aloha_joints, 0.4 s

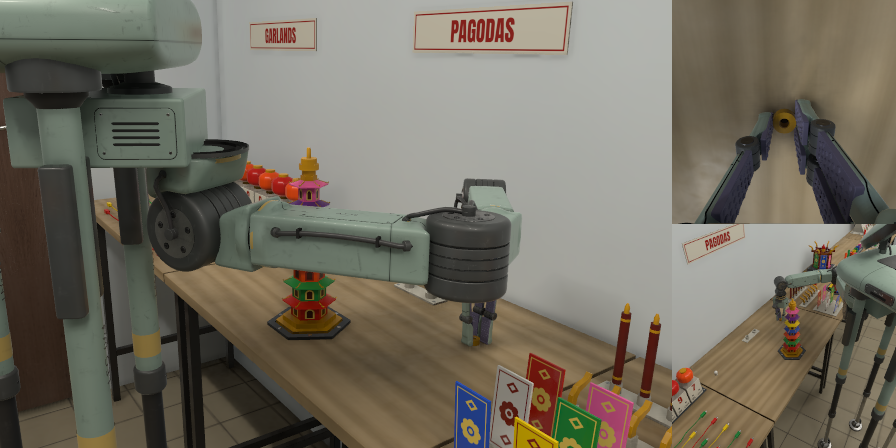R joints 34 91 -92 109 -90 87 -44, 671 169 21, 1 0 -100, 87 50 0, 21. Torso joints 618. Base. Camera 347 -834 507, 7 96 -27, 100 -7 1
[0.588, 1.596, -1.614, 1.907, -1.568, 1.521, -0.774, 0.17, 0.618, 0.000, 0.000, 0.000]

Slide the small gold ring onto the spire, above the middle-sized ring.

[0.589, 1.626, -1.575, 1.915, -1.526, 1.548, -0.767, 0.00, 0.618, 0.000, 0.000, 0.000]
